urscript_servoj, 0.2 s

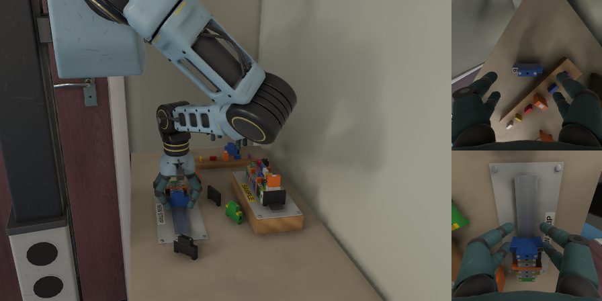R joints 50 14 -114 108 -140 76 117, 197 3 46, 1 0 -100, -99 15 -1, 39, tips 19 -27 131, 19 28 131, -19 33 132, -19 -33 132. L joints 48 54 -78 84 -113 65 -27, 453 319 64, 0 0 -100, 51 -86 0, 91, tips 19 54 131, 19 -54 131, -19 -54 131, -19 53 131. Torso joints 857. Base. Camera -5 -832 542, 34 86 -39, 94 -35 3
servoj([0.8642, 0.2531, -1.9885, 1.8879, -2.4509, 1.3310, 2.0500]) # right
rq_move(167) # right
set_thumb([0.019, -0.027, 0.131]) # right
set_index([0.019, 0.028, 0.131]) # right
set_middle([-0.019, 0.033, 0.132]) # right
set_ring([-0.019, -0.033, 0.132]) # right
servoj([0.8308, 0.9389, -1.3691, 1.4589, -1.9712, 1.1294, -0.4652]) # left
rq_move(47) # left
set_thumb([0.019, 0.054, 0.131]) # left
set_index([0.019, -0.054, 0.131]) # left
set_middle([-0.019, -0.054, 0.131]) # left
set_ring([-0.019, 0.053, 0.131]) # left
set_torso([0.857])
set_base([0.000, 0.000, 0.0000])

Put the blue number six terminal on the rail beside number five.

rq_move(165) # right
set_middle([-0.019, -0.008, 0.116]) # right
set_ring([-0.019, 0.008, 0.116]) # right
servoj([0.8314, 0.9378, -1.3687, 1.4576, -1.9696, 1.1306, -0.4663]) # left
rq_move(46) # left
set_ring([-0.019, 0.054, 0.131]) # left
set_base([0.000, 0.000, -0.0001])
